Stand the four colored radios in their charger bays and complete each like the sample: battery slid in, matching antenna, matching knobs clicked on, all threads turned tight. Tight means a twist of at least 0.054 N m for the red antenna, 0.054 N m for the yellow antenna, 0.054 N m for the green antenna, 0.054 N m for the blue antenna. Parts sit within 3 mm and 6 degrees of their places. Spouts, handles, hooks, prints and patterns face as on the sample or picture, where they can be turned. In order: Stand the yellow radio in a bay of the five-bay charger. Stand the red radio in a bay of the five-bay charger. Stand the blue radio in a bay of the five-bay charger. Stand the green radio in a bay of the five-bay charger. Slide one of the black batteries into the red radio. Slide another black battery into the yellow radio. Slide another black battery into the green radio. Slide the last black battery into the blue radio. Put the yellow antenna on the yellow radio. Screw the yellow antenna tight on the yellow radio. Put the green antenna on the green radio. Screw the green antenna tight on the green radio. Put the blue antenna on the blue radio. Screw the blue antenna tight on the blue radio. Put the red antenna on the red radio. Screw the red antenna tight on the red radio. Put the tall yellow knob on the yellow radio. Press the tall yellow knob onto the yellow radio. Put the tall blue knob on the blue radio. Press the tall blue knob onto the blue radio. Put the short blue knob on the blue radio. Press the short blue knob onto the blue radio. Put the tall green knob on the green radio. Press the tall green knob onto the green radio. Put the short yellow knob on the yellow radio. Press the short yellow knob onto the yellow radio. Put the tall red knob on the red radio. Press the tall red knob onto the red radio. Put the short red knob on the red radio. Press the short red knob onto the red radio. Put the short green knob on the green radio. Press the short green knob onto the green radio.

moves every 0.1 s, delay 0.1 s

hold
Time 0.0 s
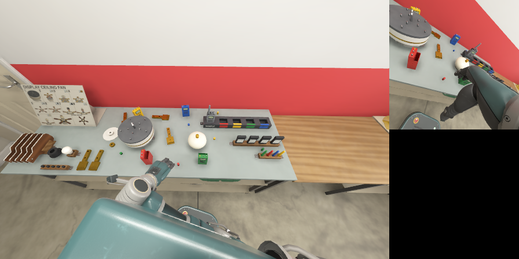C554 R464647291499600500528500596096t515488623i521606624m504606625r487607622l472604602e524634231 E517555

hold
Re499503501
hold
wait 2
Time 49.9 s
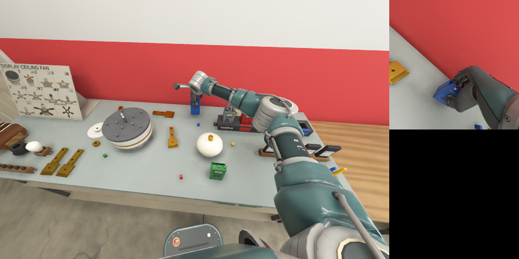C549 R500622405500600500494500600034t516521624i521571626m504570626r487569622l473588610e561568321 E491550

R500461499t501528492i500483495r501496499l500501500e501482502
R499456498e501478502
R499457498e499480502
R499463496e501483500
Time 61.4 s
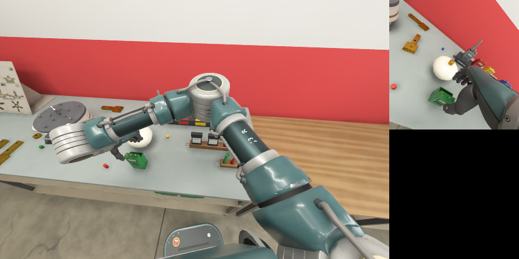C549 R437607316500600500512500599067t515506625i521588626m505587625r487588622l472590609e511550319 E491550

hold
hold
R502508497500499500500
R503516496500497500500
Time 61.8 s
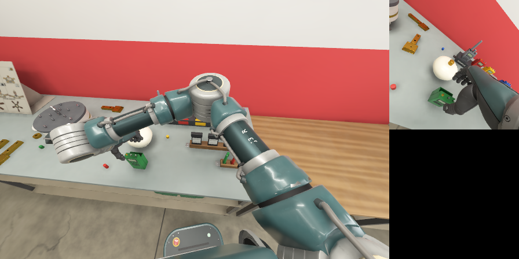C549 R437608317500600500512500599067t515506625i521588626m505587625r487588622l472590609e512550319 E491550

R502521496
R501522498e502526500
R500523499e503535499
R500522499e504534498
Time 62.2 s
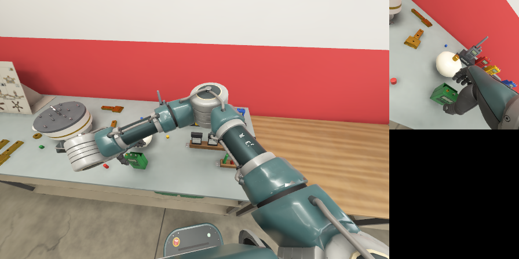C549 R438615316500600500509500600067t515506625i521588626m505587625r487588622l472590609e512556320 E491550

R501519499e504525498
R501515499e503519498
R500508499
hold
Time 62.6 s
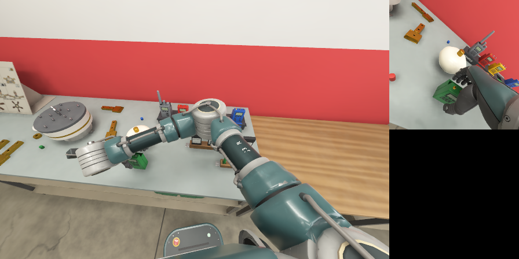C549 R438624316500600500509500600067t515506625i521588626m505587625r487588622l472590609e513568319 E491550

hold
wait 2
R500500499500499500500t500504500i500497500m499495500r500495500l500496500
hold
Rt500504500i500497500m500495500r500495500l500496500
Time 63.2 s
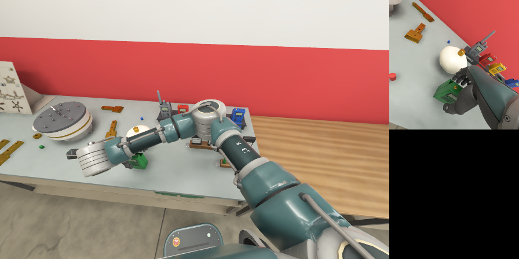C549 R438624316500600500509500600063t516507625i521586626m504585626r487585622l472587609e513569319 E491550

Rt499504500i500496500m500495500r500495500l500495500
Rt499504500i500496500m500495500r500495500l500495500
Rt500504500i500496500m500495500r500495500l500495500
Rt500504500i500496500m500495500r500495500l500495500
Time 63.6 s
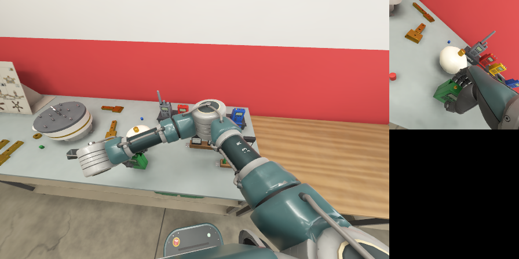C549 R438624316500600500509500600052t515512625i521582626m504578626r487579622l472581609e514569319 E491550

Rt500504500i500495500m500495500r500495500l500495500
Rt500504500i500495500m500495500r500495500l500495500
Rt500504500i500494500m500494500r500495500l500495500
Rt500505500i500494500m500499500r500495500l500495500
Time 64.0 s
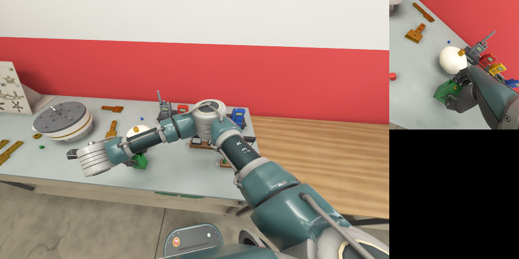C549 R438624316500600500509500600042t515517625i521576626m504573626r487573622l472575609e514569319 E491550

Rt500505500i500494500r500495500l500495500
Rt500500499i500494500r500495500l500495500
Rt500506499i500496499m500497499r500499500
Rt501518496i500492497m500494498r500497499
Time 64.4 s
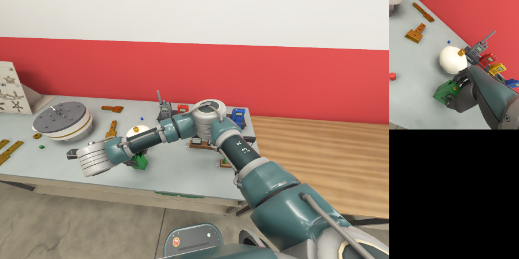C549 R438624316500600500509500600038t515517624i521570626m504572626r487568622l472568609e514569319 E491550

Rt502529493i500488497m500492498r500496499
Rt502530492i499486496m500493498
Ri499484496m501492498l500499500
hold
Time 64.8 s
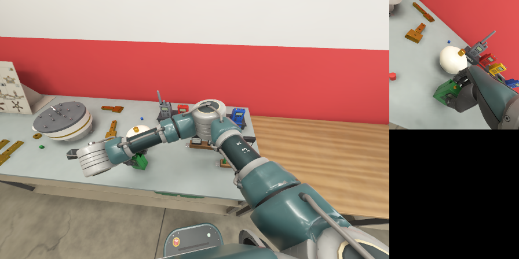C549 R438625315500600500509500600034t516521624i521571625m504570625r487569622l472567609e514569319 E491550

Rt500528492r501495499
R500497499
R500487499
R502474501
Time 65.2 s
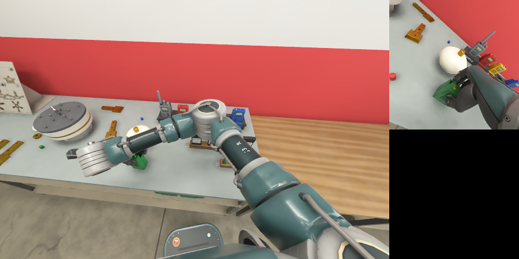C549 R438624315500600500509500600034t516521624i521570625m504570625r487568622l472566609e514569319 E491550

R512461507500501500500
R523455515e526468512
R537461525e541451515
R547470532e552455512
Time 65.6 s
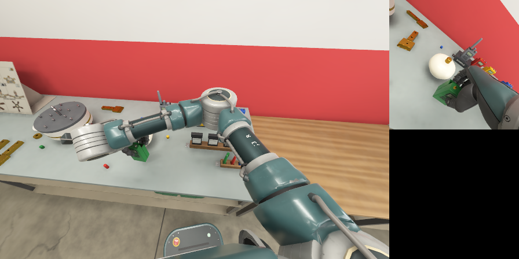C549 R443610319500600500509500600034t516521624i521570625m504570625r487568622l472566609e519561322 E491550

R553478535e561472508
R554481536e562485503
R553481536500501500500e561488498
R553482536e561492494
